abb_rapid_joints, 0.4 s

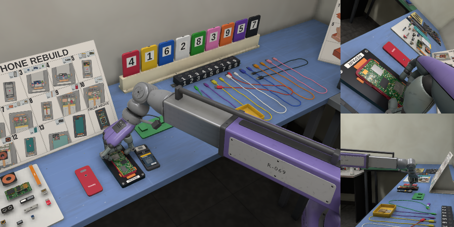R joints 25 85 176 38 -77 -81, 707 -175 17, 2 2 -100, 64 77 2, 23, tips 17 19 106, 16 77 105, 7 36 86, -8 31 75, -18 32 67. Torso joints 592. Base. Camera 363 553 851, 18 -75 -63, -96 -26 3
MoveAbsJ [24.7,85.1,175.7,38.0,-76.7,-81.3], vmax, fine, tool0;
g_MoveTo 22.6;
Set_thumb [16.6,18.9,106.2];
Set_index [16.3,77.3,105.4];
Set_middle [6.5,35.8,86.0];
Set_ring [-8.5,30.6,74.7];
Set_little [-18.3,31.6,66.9];
Set_torso [591.7];
Set_base [0.0,0.0,0.0];

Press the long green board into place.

MoveAbsJ [25.1,86.0,158.2,35.9,-77.8,-80.2], vmax, fine, tool0;
g_MoveTo 22.8;
Set_thumb [15.7,19.2,106.4];
Set_index [16.2,77.1,105.3];
Set_middle [6.5,35.9,86.2];
Set_ring [-9.0,31.3,77.7];
Set_little [-18.1,32.3,68.4];
